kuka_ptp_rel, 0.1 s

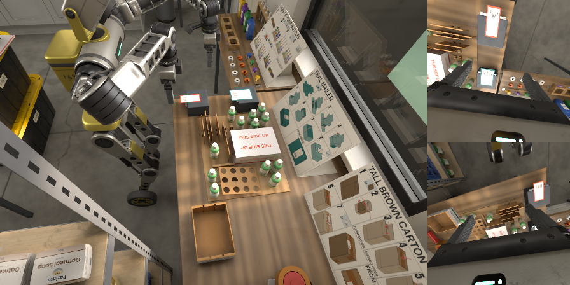R joints -39 134 67 126 -53 85 -109, 302 -158 344, 0 0 -100, 0 100 0, 110. L joints 104 28 -90 92 -77 96 -116, 455 97 294, 0 0 -100, 0 100 0, 110. Torso joints 446. Base. Camera 388 -794 948, 7 54 -84, 100 -7 4

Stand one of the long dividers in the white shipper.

R: PTP_REL {A1 0.17, A2 -0.43, A3 -0.21, A4 -0.06, A5 -0.24, A6 0.09, A7 0.09}
